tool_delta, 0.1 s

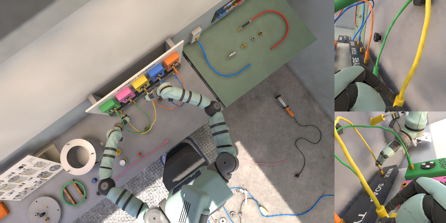R -133 1129 175, -22 91 36, -85 0 -53, 2, tips 11 30 104, 13 50 106, 6 38 52. L -316 1260 40, -35 85 40, -81 -5 -59, 3, tips 12 -28 104, 13 -48 105, 6 -38 53. Base. Camera 1323, -1 100 6, 100 1 0

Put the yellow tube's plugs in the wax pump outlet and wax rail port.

R500500500500500500498t502511496i502487496m500500501 L501498501500500500497t501489497i502512496m500500500 B500500500
